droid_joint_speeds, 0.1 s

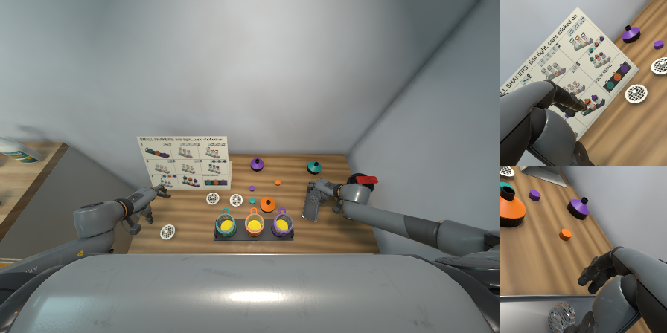R joints 13 67 -69 90 21 -3 35, 435 -325 875, 1 0 -100, 82 58 0, 56, tips 16 10 124, 27 83 125, 6 83 125, -13 40 67. L joints -48 84 -14 126 -4 -17 67, 327 351 1024, 0 1 -100, -96 27 1, 94, tips 17 10 123, 28 -99 126, 6 -103 124, -13 -40 67. Torso joints 909. Base. Head 0 58. Camera 119 0 1649, 53 0 -85, 0 -100 0

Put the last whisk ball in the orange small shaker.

[0.02, -0.03, -0.02, -0.05, 0.01, 0.02, -0.01, 0.41, 0.000, 0.000, 0.000, 0.000, 0.000, 0.000, 0.000, 0.000, 0.000, 0.000, 0.000, 0.000, 0.01, 0.00, -0.01, 0.00, 0.00, -0.01, 0.00, 0.02, 0.000, 0.000, 0.000, 0.000, 0.000, 0.000, 0.000, 0.000, 0.000, 0.000, 0.000, 0.000, 0.000, 0.000, 0.000, 0.00, 0.00, 0.00]
